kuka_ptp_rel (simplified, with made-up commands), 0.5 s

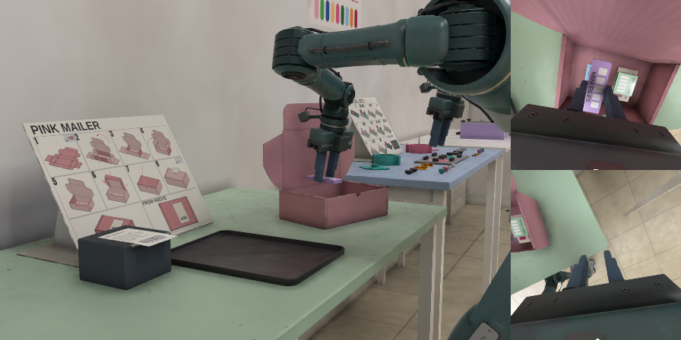R joints 116 79 -122 129 80 -73 51, 379 -318 183, 21 1 -98, 0 -100 -1, 30. L joints 89 16 -105 89 77 -71 72, 500 20 112, 21 -2 -98, -8 -100 0, 31. Torso joints 410. Base. Camera -392 1144 326, 70 -70 -14, -70 -71 -1

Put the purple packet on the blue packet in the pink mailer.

R: PTP_REL {A1 -0.14, A2 0.00, A3 -0.10, A4 0.00, A5 -0.18, A6 0.17, A7 0.04}
L: PTP_REL {A1 -6.90, A2 -1.83, A3 -2.79, A4 -5.01, A5 -5.52, A6 5.05, A7 0.28}
L: GRIP(26.2)
SET_torso({t1 1.1})
